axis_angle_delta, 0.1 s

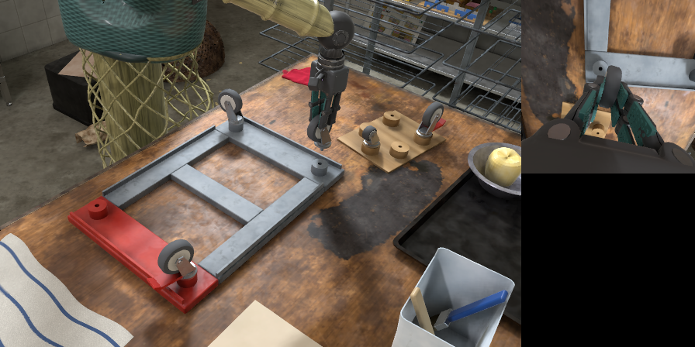R 778 -284 176, 0 0 -100, -92 38 0, 21. Base. Camera 1150 -1323 876, -36 69 -63, 87 49 4

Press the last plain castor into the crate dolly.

position: 0.0 0.0 0.1; gripper: 0.0
